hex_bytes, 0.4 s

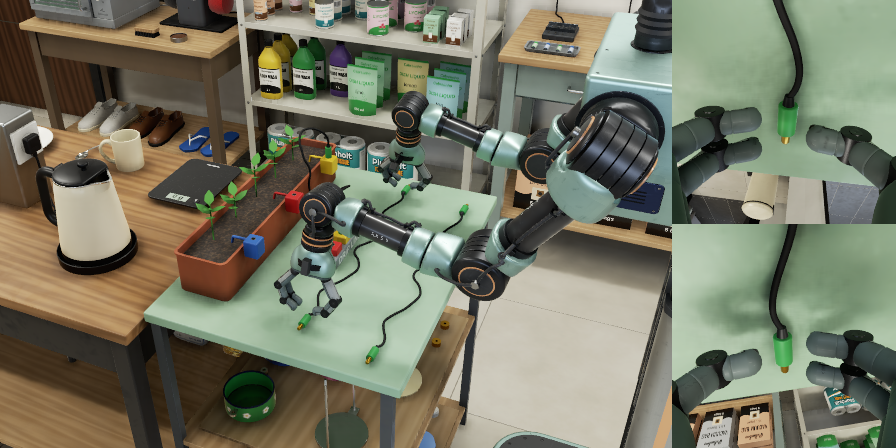R 153 978 1647, -1 98 22, -90 -11 43, 29, tips 0 -24 130, 12 22 130, -12 22 130. L -79 978 1168, -17 98 -13, 90 10 -42, 29, tips 0 23 130, 12 -23 131, -12 -22 130. Base. Camera 1827, -1 55 83, 100 2 0

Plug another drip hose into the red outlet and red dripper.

7F48029448008047E2D0E80083B8018007CC8018007D480183681993480680F7E2D128007C7805800834801800835801800800800
